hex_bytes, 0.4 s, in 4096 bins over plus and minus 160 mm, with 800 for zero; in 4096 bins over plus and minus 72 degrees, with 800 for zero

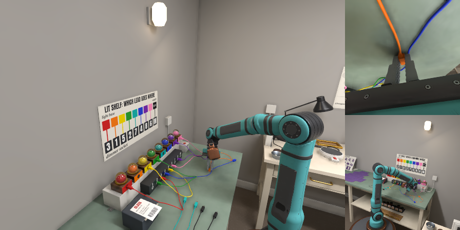R 247 664 1006, -15 88 -46, 95 0 -31, 12. Camera 681, 0 29 96, 100 -1 0

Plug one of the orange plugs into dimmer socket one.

7B07F3787800800800FFF
